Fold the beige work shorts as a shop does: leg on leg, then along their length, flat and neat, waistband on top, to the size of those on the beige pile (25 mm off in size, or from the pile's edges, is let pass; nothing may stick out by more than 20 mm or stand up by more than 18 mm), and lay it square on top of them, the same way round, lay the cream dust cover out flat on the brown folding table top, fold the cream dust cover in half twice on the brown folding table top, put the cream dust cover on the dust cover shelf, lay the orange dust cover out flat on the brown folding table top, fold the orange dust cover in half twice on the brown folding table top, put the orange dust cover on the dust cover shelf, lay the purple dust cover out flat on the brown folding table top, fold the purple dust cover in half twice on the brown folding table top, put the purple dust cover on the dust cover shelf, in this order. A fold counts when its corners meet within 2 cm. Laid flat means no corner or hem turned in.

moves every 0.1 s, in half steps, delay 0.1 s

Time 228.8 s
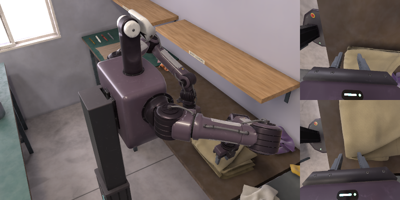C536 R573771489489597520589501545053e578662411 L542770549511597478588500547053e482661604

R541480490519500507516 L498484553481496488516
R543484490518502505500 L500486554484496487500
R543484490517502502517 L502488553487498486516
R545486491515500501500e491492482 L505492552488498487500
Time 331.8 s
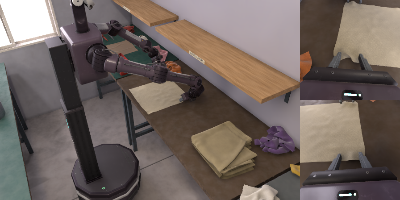C536 R541792647469573561589500546055e499697578 L508792712531573439411500454056e423693734

R498498499 L498502499
R500498500500500500505 L500502500500500500506
R501498503 L502502501
R503498504500500500505 L502502501500500500505
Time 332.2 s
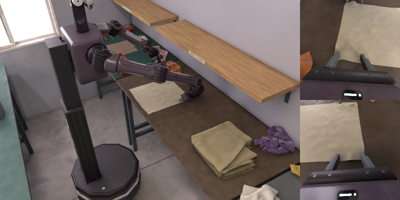C536 R541792647469573561589500546066e499698579 L509792712531573439411500454066e424693733

R504498502 L504502502
R502498501500500500505 L504502502502500501505
R502498501 L504502502
R502498501 L504502502
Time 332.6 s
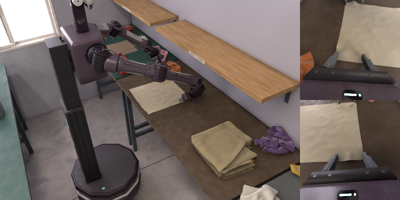C536 R543792648469573560589500546076e498698582 L510792713531573439411500455076e425694732

R501498503 L503502504
R501496503 L503500504500500500500
R499490502 L501494503
R500482500500502500493 L502486501500500500490
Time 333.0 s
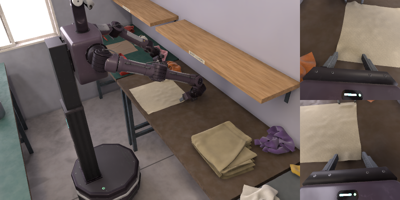C536 R544792649469573560589500546076e498698584 L511792713531573439411500455076e426694731

R500478500 L502478501500500500490
R499476502500500500481 L503476504500500500481
R504478505502498501500 L506480505
R508486506501498503480 L512486506499502502473
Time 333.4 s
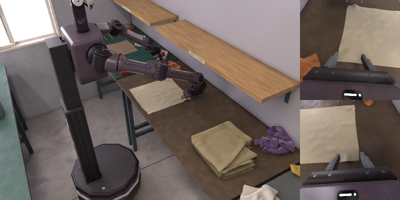C536 R545788649469573561589500545058e499696582 L512789714531573439411499455066e426692732

R513494509500498504500 L518490509497504501500
R515494510500496504495 L518492509497504501491
R508492511 L512496506497502501500
R501492507500498500500 L508496502497502501500
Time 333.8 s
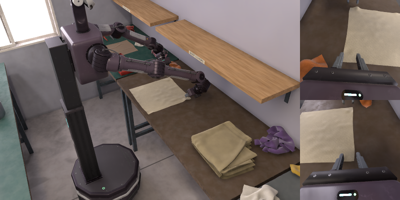C536 R550787652465572560588503548040e495701596 L517787717528572437410497457040e432696725

hold
R493494496
hold
hold
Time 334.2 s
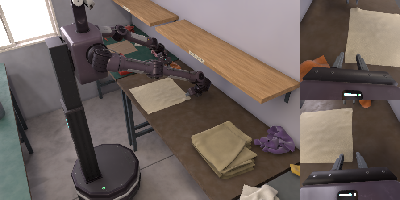C536 R550786652465572560588503548040e494702597 L518787717527572436409497458040e433698722

hold
hold
L493494496
L489494495
L490494497
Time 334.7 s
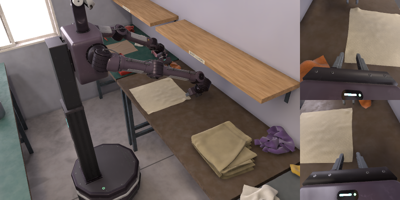C536 R550787652465572560588503548040e494702597 L518787717527572436409497458040e432697723

hold
hold
hold
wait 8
R487496498 L492496498 B501499500
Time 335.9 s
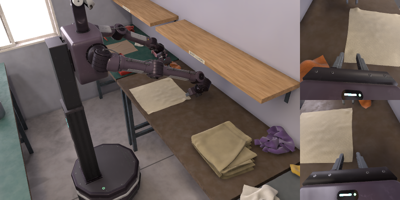C536 R550786652465572560588503548040e494702597 L518787717527572436409497458040e432696724

R482496500 L485496499 B503497500
R478494500 L479496503 B506495500
R473496500 L476498503 B508493500
R472498502e512486477 L476498503 B509492501
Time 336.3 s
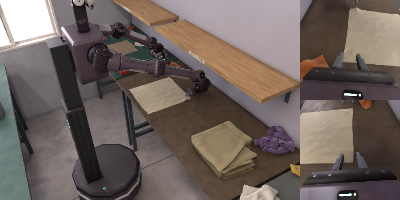C536 R549786652465572560588503548040e499699594 L517787717528572436409497458040e432694727

R472496502 L476498503 B509491501
R472494502 L476496503 B508492500
R475496501 L479496502 B507494500
R482496500 L484496501 B504497500
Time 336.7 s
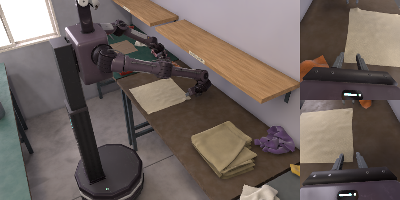C536 R550786652465572560588502548040e506696585 L518786716528572436410497457040e433691730

hold
hold
hold
hold
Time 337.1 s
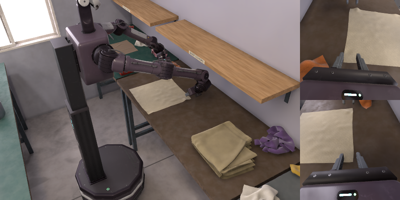C536 R549786652465572560588503548040e507696584 L517786717528572436410497457040e433691731

hold
R496502500 L499502497
R496506500 L501506498
R493512501 L502512496
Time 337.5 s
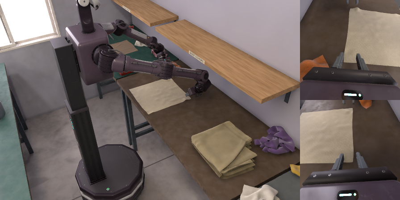C536 R550787652465572560588503548040e506697586 L518787717528572436409497458040e434692730

R492518503 L505516496
R494520504 L505518496
R494518504 L505516496
R495514502 L502512496
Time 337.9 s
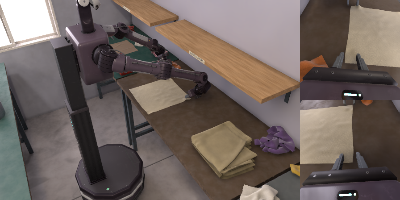C536 R549792653465572560588503548040e504700590 L519792716527572436409497458040e436697725

R493506501 L500506496
R494502499 L497502496
hold
hold
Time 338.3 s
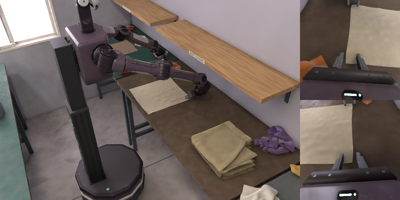C536 R549793653465572560588503548040e503702592 L520793716528572436409497458040e437699724

hold
R494502499500500500495 L497500496500500500495
hold
hold
R494502499498502499505 L497502496500500500505
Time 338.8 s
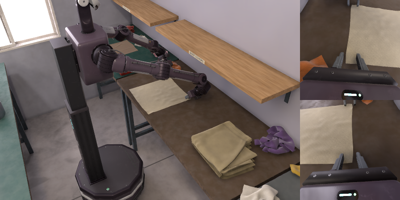C536 R549793653465572560588503548040e503702592 L520793716528572436409497458040e437699723

R495502497498502499515
R495502497500500500500 L495502497502500501514
R494502499500500500495 L495502497502500501495
R492502498 L493502496
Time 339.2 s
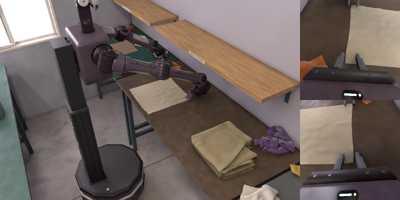C536 R549793653465572560588503548035e503702592 L520793716527572436409497458035e438699723

R493502496501500498485 L491502495500498500490
R494504499500500500500 L493502496
R492502498498500499470 L495502497500500500473
R487502495 L491502495
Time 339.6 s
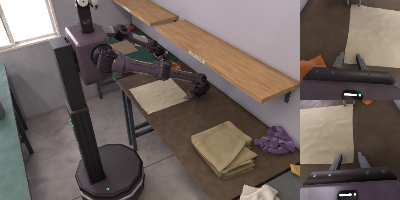C536 R549793653465572560588503548036e504701590 L519793715528572436410497457026e436698725

R489502495500500500490 L490502497500500500493
R491502495500500500493 L488504496
R491502495498500499491 L490504497502500501496
R491504495 L488504496502500501500
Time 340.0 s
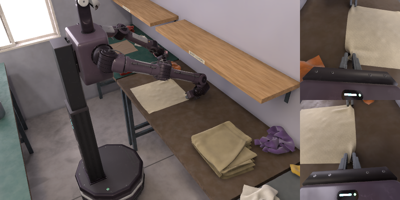C536 R547793653464572560587503548010e505701588 L518793715528571435409497458010e435697726

R491504495500502500497 L490504497502500501497
R489504495 L488504496
R490504493498500499500 L488504496
R488504492 L487504495
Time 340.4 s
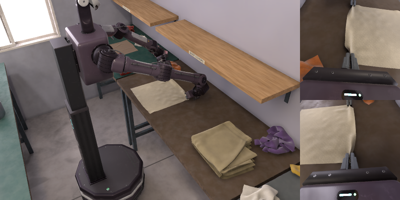C536 R547792652465571561588503548005e505700586 L517792714528572436409497458004e434696728

R487504491
L489504495
L491504495
hold
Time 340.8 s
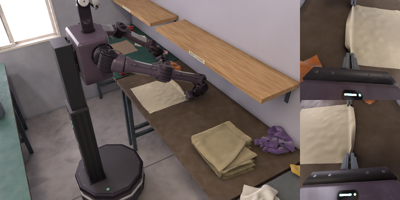C536 R546792652465572560588502548005e506700584 L516792714528572436410497457004e434695729

R491502495 L493502496500500500500
R486496493499500497500 L488494496501500498500
R482484491501500494500 L483482494503500495500
R477466488505500491495 L479464489505500491495
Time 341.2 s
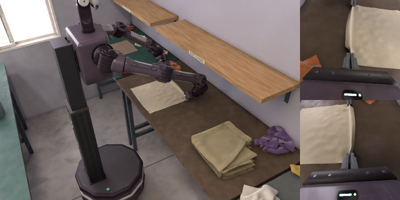C536 R545792651466572560588501548003e506699577 L515792714529572436410498457003e431693732

R472452488505500489500 L474452489506500488500
R471450487506500488500 L471450487506500488500
R472456488506500488500 L471456487505500489500
R482474491504500493500 L482474491502500492500
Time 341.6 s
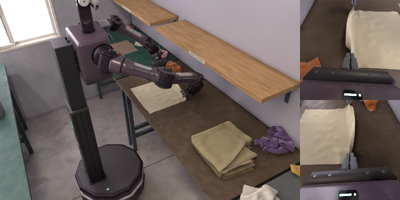C536 R539783649473572563588491547002e505695558 L510782711535572440410508457003e420683742

L495492497
R499498502
hold
hold
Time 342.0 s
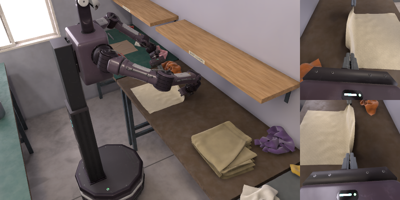C536 R538781648474572564587490547002e505695556 L509781711537571440410511457002e419682742

hold
hold
hold
hold
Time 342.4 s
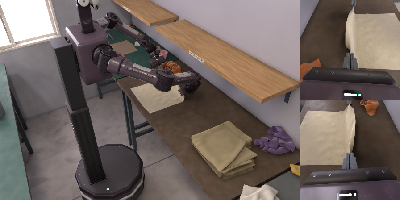C536 R538780648474572564587489547002e505695556 L508780711537571440410511457002e419682742

hold
hold
R500500500 L500500500
L502500501
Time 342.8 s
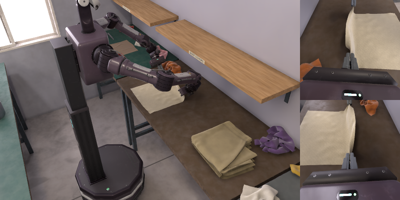C536 R538781648474572564587489547002e505695556 L508780711537571440410511457002e419682742

hold
hold
hold
hold
R491490495502500496500 L490490497504500497500
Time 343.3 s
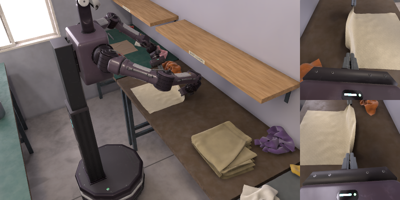C536 R538781648474572564587489547002e505695557 L509781711537571440410511457002e420683742

R484480492503500495500 L482480495505500496500
R475470487505500491500 L472472493505500491500
R467466485508500488500 L463468488505500489500
R462466483508500488500 L460466486506500488500
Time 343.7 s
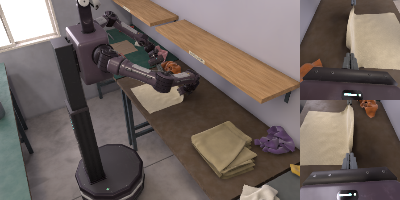C536 R535776646478572566587483547002e502693546 L505776710540571442411516458002e412678746

R458470481505500489500 L458470485505500489500
R458474481505500491500 L456476484505500491500
R457480478505498491500 L455480484505500491500e448502514
R455484477506498492500 L454482481505500491500e443510511
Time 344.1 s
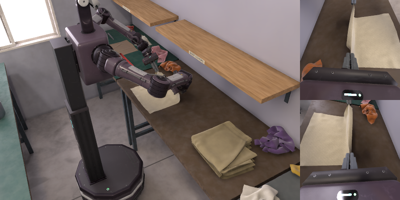C536 R527771643483571569585476546002e498691537 L497771707545570445412524458002e403675749

R453486478505500494500 L452484480504500493500
R452492475503500495500 L450490479503502495500
R454496476503500495500 L450496479503502495500
R455504477503500495500 L454504481503500495500
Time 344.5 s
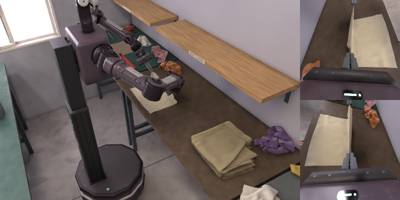C536 R516768637487569571583469546002e490688526 L485768702549569447414531460002e387676751

R455510479 L454510481
R453514478502500496500 L453516478500500496500
R455518477 L455518477e468518497
R456520480 L456520480501500498500
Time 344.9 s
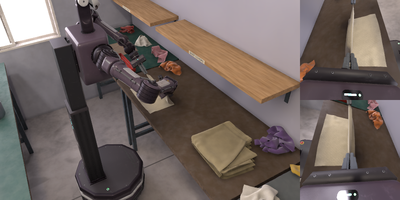C536 R507770633489568572583466545002e486687522 L476770698551568448415534460002e381677751

R456522480 L456522480
R461528480 L461526480
R463530481 L463530481
R464532482 L463532484
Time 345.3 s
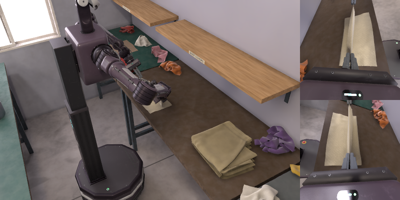C536 R497776628489568572582466545002e482687518 L466776693552568448415534460002e375680750

R464534482 L463534485
R468536484 L465536485e495518497
R471534487 L469534486
R476526490 L478526491
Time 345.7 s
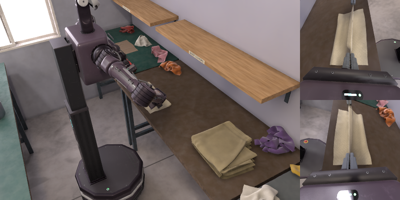C536 R489784625489568572583466545002e481689518 L459784689552568448415534460002e374684750

R486516493 L488518494
R493508496 L493508496
R496502498
hold
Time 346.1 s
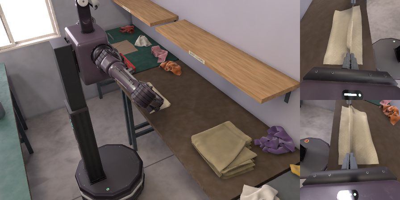C536 R487788624489568572582466545002e481689518 L456787688552568448415534460002e375685750

hold
hold
R498502499 L498502499
R496504498 L496506498
R493508496 L493508496
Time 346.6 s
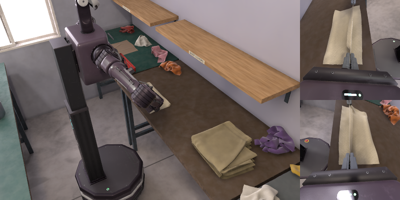C536 R487788624489568572582466545002e481690518 L456788688552568448415534460002e375685750

R493510496 L491510495
R495508497 L493508496
R496504498501500498515 L495504497500500500515
R496502498501500498507 L496502498500500500506
